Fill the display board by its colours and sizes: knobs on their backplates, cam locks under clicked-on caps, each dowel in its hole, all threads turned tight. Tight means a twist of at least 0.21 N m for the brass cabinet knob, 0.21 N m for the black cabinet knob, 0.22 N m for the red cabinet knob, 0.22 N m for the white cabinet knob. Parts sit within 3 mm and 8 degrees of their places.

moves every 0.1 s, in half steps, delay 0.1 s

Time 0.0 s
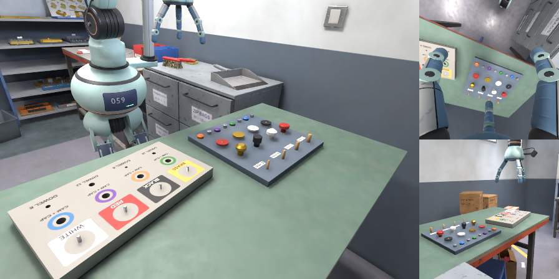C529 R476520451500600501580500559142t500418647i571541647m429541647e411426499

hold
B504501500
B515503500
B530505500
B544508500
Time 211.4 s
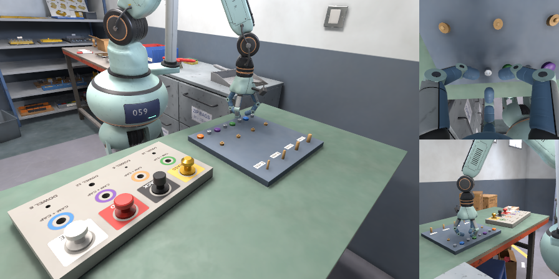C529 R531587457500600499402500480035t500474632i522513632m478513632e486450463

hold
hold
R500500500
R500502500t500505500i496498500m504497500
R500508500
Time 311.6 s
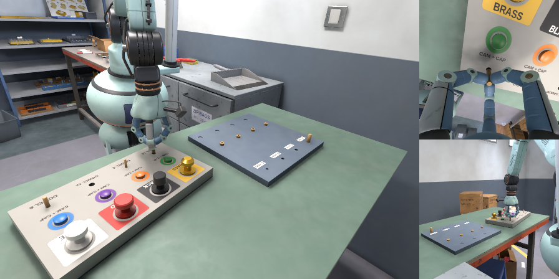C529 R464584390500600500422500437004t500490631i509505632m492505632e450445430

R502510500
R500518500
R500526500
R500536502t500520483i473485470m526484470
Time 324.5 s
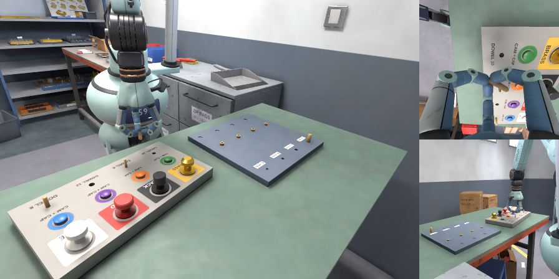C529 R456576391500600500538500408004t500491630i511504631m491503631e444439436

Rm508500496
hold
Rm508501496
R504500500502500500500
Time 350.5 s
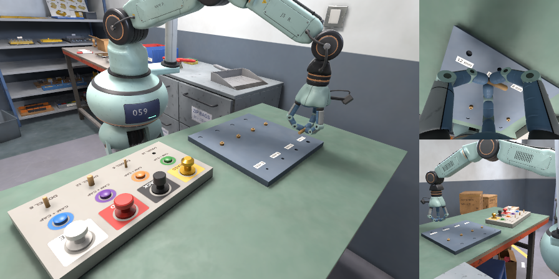C529 R576580414500600500429500430006t500490631i510504631m489504631e503484447

R502496500
Ri493500496
hold
R500500500502500498500
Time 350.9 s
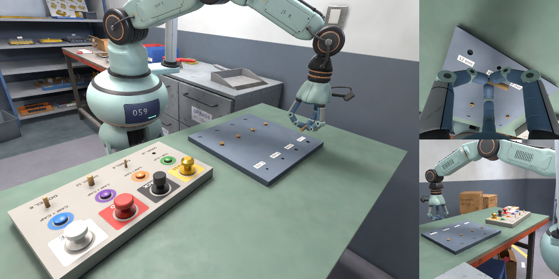C529 R577578414500600500429500430006t500490631i510504631m489505631e502484447

R502498504511498493500
R505496506521498486500
R507496505526498482500
R507496507526498480500
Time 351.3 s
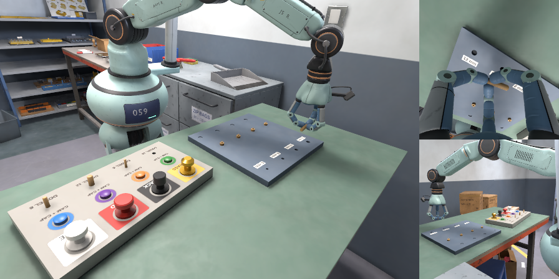C529 R577578415505600508430510429006t500490631i510504631m489505631e501483445

R507496507526498480500t500499500
R509496507526500480500
R507496505526500480500
R507496505526498480500
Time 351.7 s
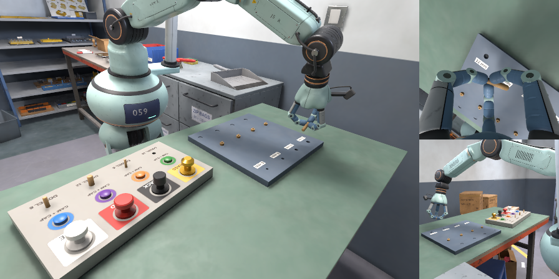C529 R580576418520594528434534433006t500489631i510504631m489505631e498482440

R507498507526498480500
R509498507526498482500i492501496
R509496507526498482500
R507498507526498480500
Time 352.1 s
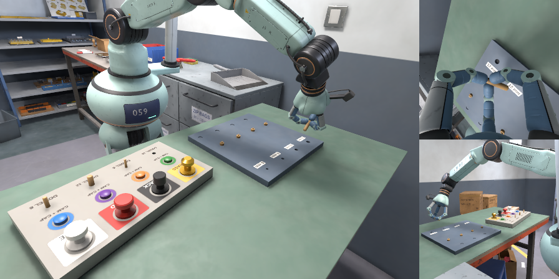C529 R582575420533583545441555441006t500489631i510504631m489505631e496486435

R507498507526498480500t500502499i495498497m505498497
R507498507526500480500
R509498507526500480500
R509498507526498480500
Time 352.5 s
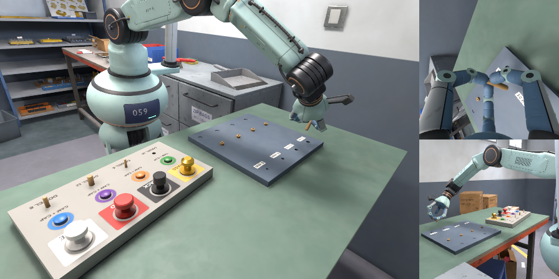C529 R584574422544567561451574453006t500490630i510504631m489505631e494492430

R509498507526498480500
R509498509526500480500
R509498509526500480500
R507498507526500478500
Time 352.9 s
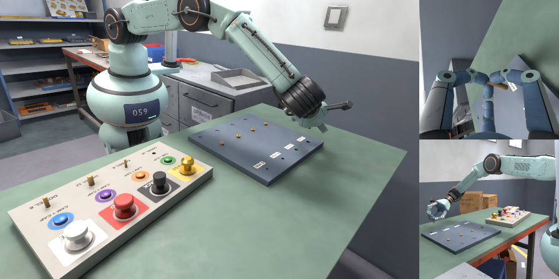C529 R586573424552546572464588469006t500490630i510504631m489505631e494502426

R507500509526500480500
R509504509524500482500
R507528505515500489500
R502552502
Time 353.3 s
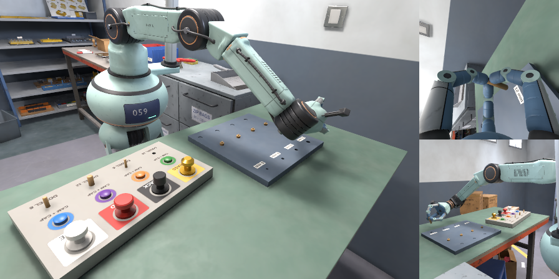C529 R588572426556526578476596485006t500490630i510504631m489505631e494514425

R500554500
R500544500500500498500
R500526500
Rm506499497
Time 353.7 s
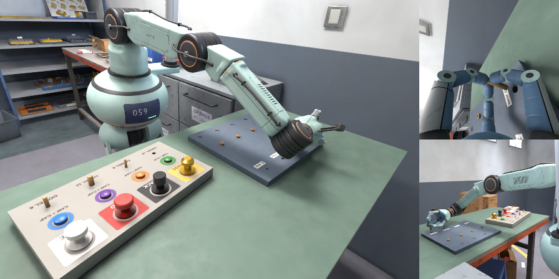C529 R588581426557521579480597489006t500490630i510504631m489505631e494528425

R500500500i494499497
hold
hold
R500502496
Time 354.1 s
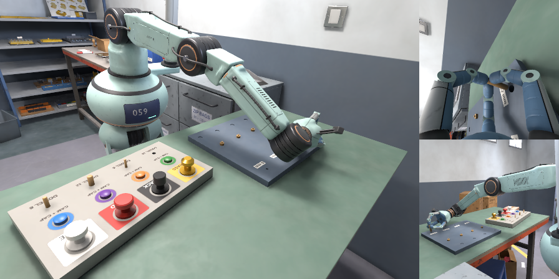C529 R588583426557520579481597489006t500490630i510504631m489505631e494529425

R499506494
R500508496i494500496
R500506498
R500506500
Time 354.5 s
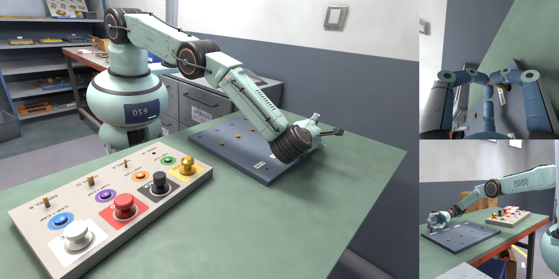C529 R588584425557520579481597489006t500490630i510504631m489505631e493532426

R500508500
R500510500
R500510498
hold
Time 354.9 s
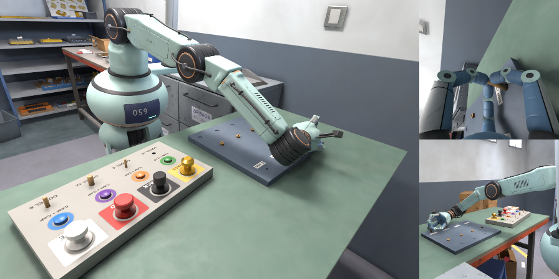C529 R588586425557520579481597489006t500490630i510504631m489505631e493535426

hold
hold
Ri497500498m503499498
Rt500500499i499500500m501500500
